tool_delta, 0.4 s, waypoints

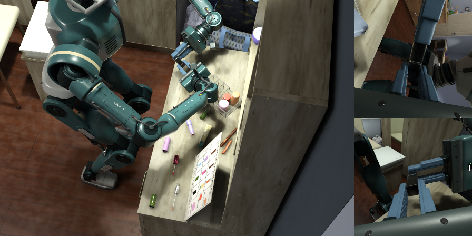R 36 1593 1198, -46 32 83, 74 -38 55, 19. L 11 1609 1252, -73 37 -57, -48 -87 5, 18. Base. Camera 1722, 1 86 52, 100 -1 0

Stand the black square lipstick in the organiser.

R499500499500499500481 L499500500500501500520 B500500500
